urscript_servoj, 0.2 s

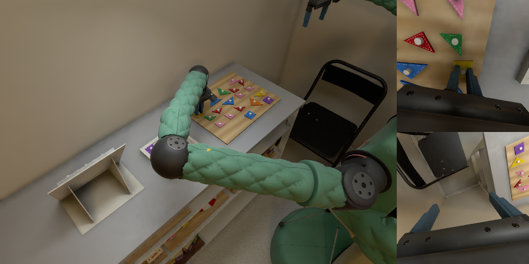R joints 120 55 -92 103 -68 108 -129, 698 -325 306, 0 0 -100, 0 100 0, 110. L joints 118 54 -121 108 103 -78 48, 748 320 27, 0 0 -100, -1 100 0, 16. Torso joints 456. Camera 5 847 912, 54 -38 -75, -58 -81 -1
servoj([2.0922, 0.9680, -1.6015, 1.7961, -1.1880, 1.8833, -2.2574]) # right
rq_move(0) # right
servoj([2.0656, 0.9387, -2.1068, 1.8785, 1.7983, -1.3660, 0.8453]) # left
rq_move(219) # left
set_torso([0.456])

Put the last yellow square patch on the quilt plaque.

servoj([2.0646, 0.9388, -2.1069, 1.8773, 1.7982, -1.3662, 0.8440]) # left
rq_move(228) # left
